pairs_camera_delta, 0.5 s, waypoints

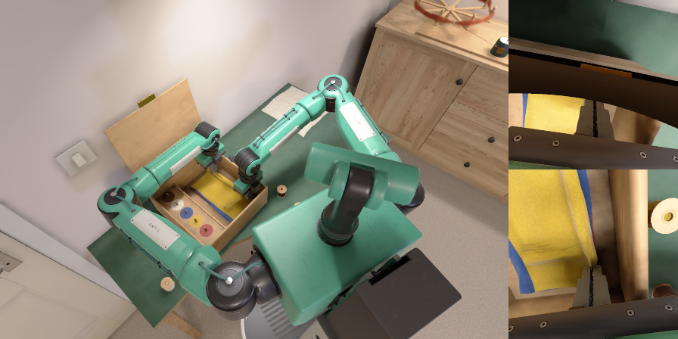R -22 99 1121, -1 61 80, 65 -60 46, 2. L -167 0 1190, -1 60 80, 65 -60 46, 2. Base. Camera 1019, -2 -58 -82

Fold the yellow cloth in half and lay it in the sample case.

R: position x=+2 y=-1 z=+1 rotation rx=+0.2 ry=+0.2 rz=-0.2 grip=+23 | L: position x=+2 y=-3 z=+2 rotation rx=+0.0 ry=+0.3 rz=+0.2 grip=+24 | base forward=+0 left=+0 turn_left=+0.0
